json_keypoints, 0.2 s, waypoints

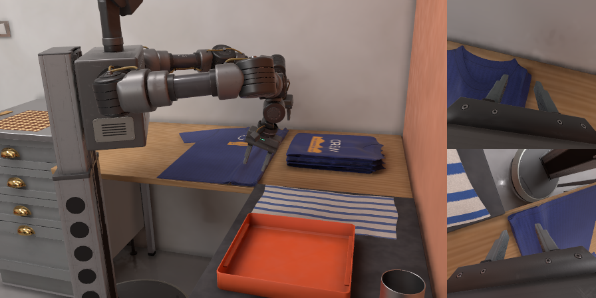R 484 -71 79, -27 19 -94, -86 40 33, 55. L 719 488 81, 19 43 -88, 91 -42 -1, 55. Base. Camera 221 -1460 628, 11 94 -33, 99 -12 -4
{"right": {"points": [517.0, -93.4, 192.5, 516.4, -86.0, 67.0, 452.0, -55.9, 91.6]}, "left": {"points": [696.7, 436.6, 186.8, 753.4, 472.1, 80.4, 685.5, 503.4, 80.9]}, "base": [0.0, 0.0, 0.000]}

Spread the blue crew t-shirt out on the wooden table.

{"right": {"points": [517.6, -93.0, 192.2, 517.1, -85.8, 66.6, 452.6, -55.7, 91.2]}, "left": {"points": [697.0, 436.4, 186.6, 753.6, 471.9, 80.2, 685.7, 503.2, 80.7]}, "base": [0.1, 0.0, -0.001]}
